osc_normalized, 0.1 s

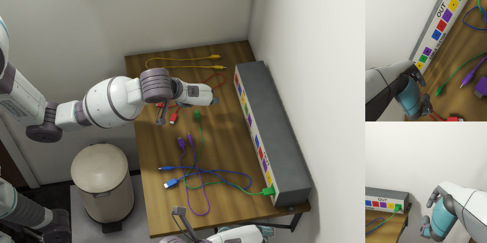R 643 -256 153, 34 40 -85, 94 -21 28, 14, tips 24 34 133, 26 83 136, 9 54 93. L 620 245 52, 9 46 -88, -99 10 -6, 12, tips 24 -35 134, 26 -81 136, 9 -54 93. Base. Camera 418 -640 1205, 10 58 -81, 98 -18 -1

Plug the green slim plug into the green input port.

[0.000, 0.000, 0.000, 0.000, 0.000, 0.000, 0.76, 0.000, 0.000, 0.000, 0.000, 0.000, 0.000, 0.000, 0.000, 0.000, -0.001, -0.029, -0.039, -0.001, 0.001, 0.055, 0.81, -0.004, -0.007, -0.006, 0.000, 0.000, -0.006, 0.000, 0.000, 0.000, 0.000, 0.000, 0.000]
